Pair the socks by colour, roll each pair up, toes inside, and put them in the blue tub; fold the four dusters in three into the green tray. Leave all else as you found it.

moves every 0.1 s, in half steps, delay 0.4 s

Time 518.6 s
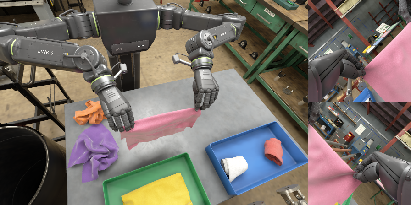C556 R491598293528587459549450428000t514531605i519542605m503542604r489538602l476540592e393576343 L543598312504587450493550586000t513467605i518456606m503459605r489462602l477460592e591584408

B520494500
hold
hold
hold
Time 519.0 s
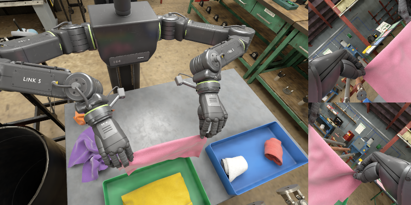C556 R492599272528587459549450428000t514531605i519542605m503542604r489538602l476540592e394576324 L544599291505587451493549587000t513467605i518456606m503459605r489462602l477460592e592584389

hold
hold
hold
hold
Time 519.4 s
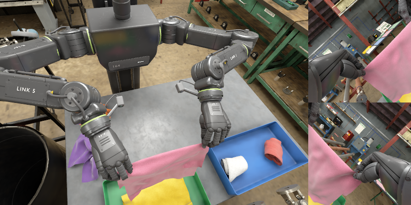C556 R492598268528587459549450428000t514531605i519542605m503542604r489538602l476540592e393576319 L544598286505587451493550587000t513467605i518456606m503459605r489462602l477460592e592584384

hold
hold
hold
hold
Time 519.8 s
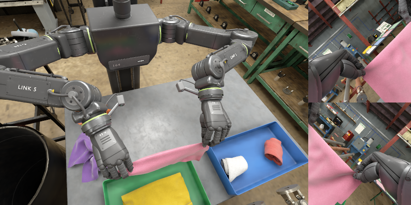C556 R492599267528587459549450428000t514531605i519542605m503542604r489538602l476540592e394576318 L545599286504587451493549587000t513467605i518456606m503459605r489462602l477460592e592584384

hold
hold
hold
hold
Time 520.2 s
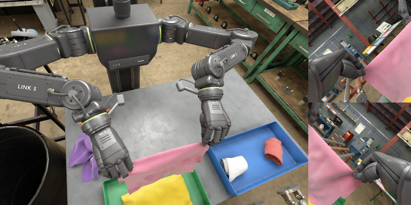C556 R492598268528587459549450428000t514531605i519542605m503542604r489538602l476540592e394576318 L545598287505587450493550586000t513467605i518456606m503459605r489462602l477460592e592584384

hold
hold
hold
hold
